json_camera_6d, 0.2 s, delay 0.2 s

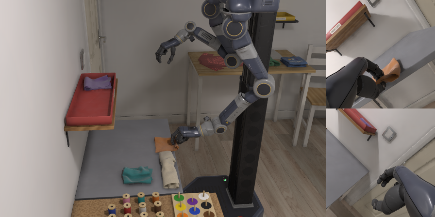R 7 -270 1937, -25 90 35, -90 -9 -42, 40, tips 15 19 124, 24 74 125, 6 74 125, -10 41 66, -21 39 60. L 64 176 1732, -56 75 35, 83 49 28, 1, tips 16 -42 122, 23 -59 125, 6 -58 124, -10 -43 56, -22 -42 51. Base. Camera 942, 0 -90 -44
{"right": {"position": [0.007, -0.270, 1.937], "rotation": [0.347, 0.422, -0.838, -0.904, -0.088, -0.418], "gripper": 0.040, "thumb": [0.015, 0.019, 0.124], "index": [0.024, 0.074, 0.125], "middle": [0.006, 0.074, 0.125], "ring": [-0.010, 0.041, 0.066], "little": [-0.021, 0.039, 0.060]}, "left": {"position": [0.064, 0.176, 1.732], "rotation": [-0.036, -0.444, 0.895, 0.827, 0.490, 0.276], "gripper": 0.001, "thumb": [0.016, -0.042, 0.122], "index": [0.023, -0.059, 0.125], "middle": [0.006, -0.058, 0.124], "ring": [-0.010, -0.043, 0.056], "little": [-0.022, -0.042, 0.051]}, "base": [0.000, 0.000, 0.000]}

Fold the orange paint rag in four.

{"right": {"position": [0.007, -0.270, 1.937], "rotation": [0.347, 0.422, -0.838, -0.904, -0.087, -0.418], "gripper": 0.040, "thumb": [0.015, 0.020, 0.124], "index": [0.024, 0.074, 0.125], "middle": [0.006, 0.075, 0.125], "ring": [-0.010, 0.041, 0.065], "little": [-0.021, 0.039, 0.060]}, "left": {"position": [0.057, 0.152, 1.721], "rotation": [-0.036, -0.445, 0.895, 0.799, 0.524, 0.293], "gripper": 0.000, "thumb": [0.017, -0.052, 0.119], "index": [0.022, -0.052, 0.123], "middle": [0.006, -0.052, 0.121], "ring": [-0.010, -0.043, 0.056], "little": [-0.022, -0.042, 0.051]}, "base": [0.000, 0.000, 0.000]}
